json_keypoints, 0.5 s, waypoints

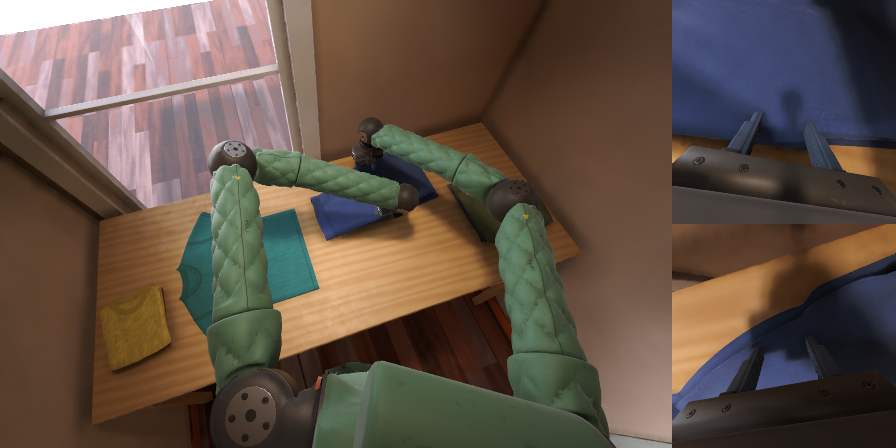R 925 127 27, 0 0 -100, 43 -90 0, 60. L 742 32 28, 33 17 -93, 47 -89 0, 58. Base. Camera 138 126 1001, 47 7 -88, 15 -99 0
{"right": {"points": [924.9, 126.3, 147.3, 907.7, 162.5, 27.3, 942.1, 90.6, 27.2]}, "left": {"points": [702.4, 11.1, 139.3, 760.6, -3.2, 28.1, 724.1, 66.3, 27.8]}, "base": [0.0, 0.0, 0.000]}

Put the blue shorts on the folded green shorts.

{"right": {"points": [924.6, 126.4, 135.2, 907.5, 162.6, 15.3, 941.8, 90.7, 15.2]}, "left": {"points": [704.4, 12.1, 131.4, 762.6, -2.1, 20.3, 726.1, 67.3, 20.0]}, "base": [0.1, 0.1, 0.000]}
